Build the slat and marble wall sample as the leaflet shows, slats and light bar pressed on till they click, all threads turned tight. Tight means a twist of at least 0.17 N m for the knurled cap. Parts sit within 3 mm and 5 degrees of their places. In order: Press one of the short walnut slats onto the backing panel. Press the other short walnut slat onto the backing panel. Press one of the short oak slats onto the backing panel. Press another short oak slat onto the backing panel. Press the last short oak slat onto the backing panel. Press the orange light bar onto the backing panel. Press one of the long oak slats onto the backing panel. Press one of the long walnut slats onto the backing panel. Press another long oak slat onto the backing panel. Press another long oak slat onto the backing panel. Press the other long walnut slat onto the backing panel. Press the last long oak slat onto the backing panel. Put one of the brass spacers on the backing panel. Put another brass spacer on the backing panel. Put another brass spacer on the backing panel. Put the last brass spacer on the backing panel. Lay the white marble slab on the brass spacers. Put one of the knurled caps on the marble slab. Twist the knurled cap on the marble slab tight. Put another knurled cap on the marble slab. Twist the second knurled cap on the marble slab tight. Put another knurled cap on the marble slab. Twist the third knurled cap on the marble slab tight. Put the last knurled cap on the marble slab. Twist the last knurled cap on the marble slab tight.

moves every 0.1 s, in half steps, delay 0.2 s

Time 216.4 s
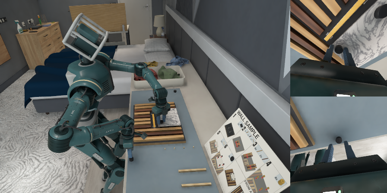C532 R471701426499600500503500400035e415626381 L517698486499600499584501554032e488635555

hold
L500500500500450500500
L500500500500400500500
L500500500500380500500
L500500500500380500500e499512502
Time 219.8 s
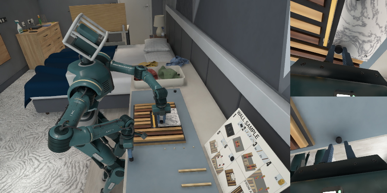C532 R471701426499600500503500400035e415625381 L517698486499600500599501512024e487640555

L500500500500620500500
L500500500500620500500
L500500500500620500500
L500500500500620500500
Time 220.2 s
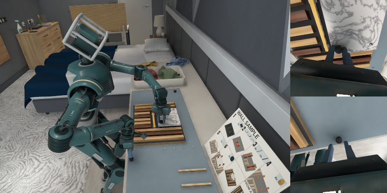C532 R471701426499600500503500400035e415625381 L517698486499600499590500456024e487640555

L500500500500622500500
L500500500500622500500
L500500500500622500500
L500500500500622500500
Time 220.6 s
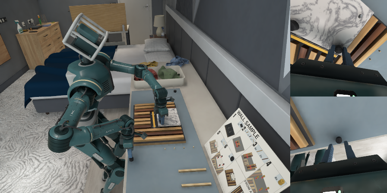C532 R471701426499600500503500400035e415625381 L517698486499600499522499402024e487638555

L500500500500622500500
L500500500500622500500
L500500500500620500500
L500500500500622500500
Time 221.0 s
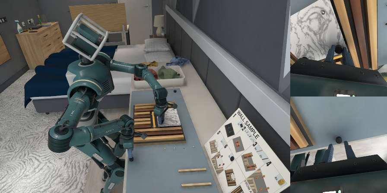C532 R471701426499600500503500400035e415625381 L517698486499600499437499422024e488637555

L500500500500622500500
L500500500500620500500
L500500500500622500500
L500500500500622500500
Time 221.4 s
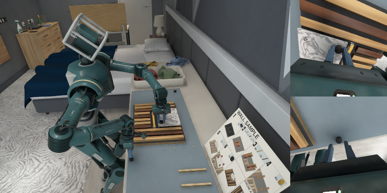C532 R471701426499600500503500400035e415625381 L517698486499600499400499500024e488636555

L500500500500622500500
L500500500500622500500
L500500500500622500500
L500500500500620500500
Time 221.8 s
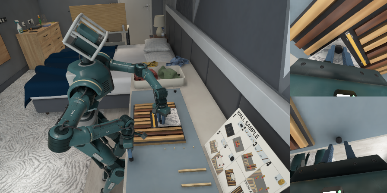C532 R471701426499600500503500400035e415625381 L517698486499600499438500578024e488636555

L500500500500620500500
L500500500500622500500
L500500500500622500500
L500500500500614500510
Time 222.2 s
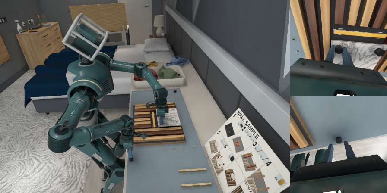C532 R471701426499600500503500400035e415625381 L517698486499600500522501598024e488635555

L500500500500572500508
hold
L500500500500504500500
hold
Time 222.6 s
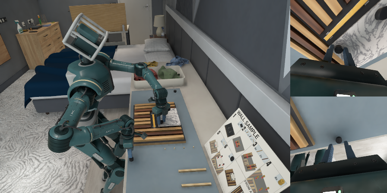C532 R471701426499600500503500400035e415625381 L517699486499600500583501556033e488635555

hold
L500500500500450500500
L500500500500400500500
L498500499499380502500
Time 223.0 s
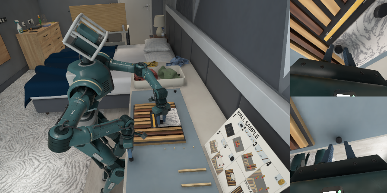C532 R471701426499600500503500400035e415625381 L517698486499600500582501558032e488635555

L498500499500380500500
L500500500500378500500e499510504
L500500500500378500500
L502502501500378500500
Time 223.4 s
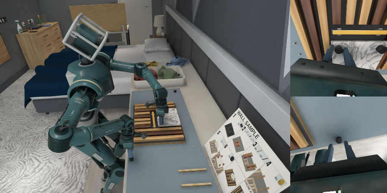C532 R471701426499600500503500400035e415625381 L517698486499600500508500600032e488635555

L500500500500378500500
L500500500500378500500
L500500500500380500500
L500500500500380500500
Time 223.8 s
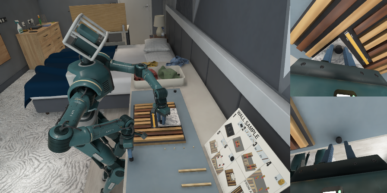C532 R471701426499600500503500400035e414626381 L517699486499600499427500568032e488637555

L500500500500378500500
L500500500500378500500
L500500500500378500500
L500500500500378500500
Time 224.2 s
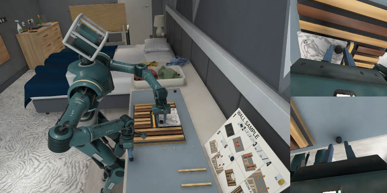C532 R471701426499600500503500400035e414626381 L517699486499600499401499486032e488637555

L500500500500378500500
L500500500500380500500
L500500500500380500500
L500500500500378500500
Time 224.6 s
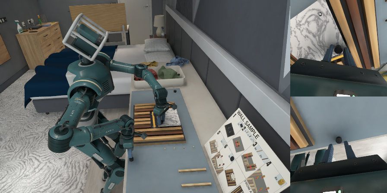C532 R471701426499600500503500400035e414626381 L517699486499600499449499414032e487638555

L500500500500378500500
L500500500500378500500
L500500500500380500500
L500500500500380500500
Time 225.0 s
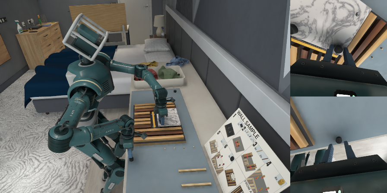C532 R471701426499600500503500400035e414626381 L517699486499600499536499407032e487638555

L500500500500380500500
L500500500499380502500
L500500500499386502468
L500500500502428501500
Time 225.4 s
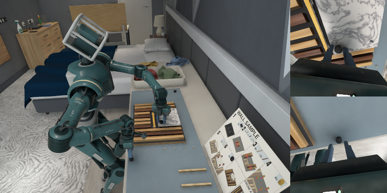C532 R471701426499600500503500400035e414626381 L517699486500600499595500469032e487639555

L500500500
L500500500500496500500
hold
hold
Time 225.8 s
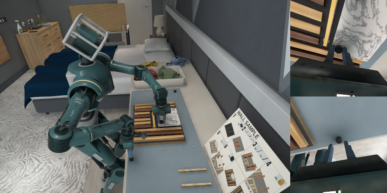C532 R471701426499600500503500400035e414626381 L517699486499600499599501512024e487640555

L500500500500550500500
L500500500500600500500
L500500500500620500500
L500500500500620500500
L500500500500622500500
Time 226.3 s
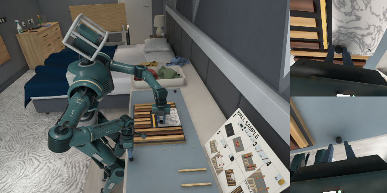C532 R471701426499600500503500400035e414626381 L517699486499600499597501477024e487639555

L500500500500622500500
L500500500500622500500
L500500500500622500500
L500500500500622500500
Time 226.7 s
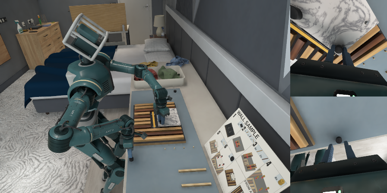C532 R471701426499600500503500400035e414626381 L517699486499600499543500410024e487638555

L501500498500622500500
L501500498500622500500
L501500498500620500500
L501500498500622500500
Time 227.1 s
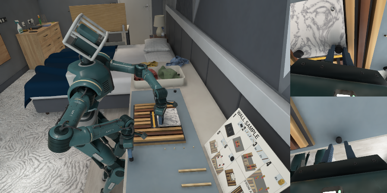C532 R471701426499600500503500400035e414626381 L517699486499600499456499410024e488637555

L501500498500622500500
L501500498500622500500
L500500497500622500500
L500500497500622500500
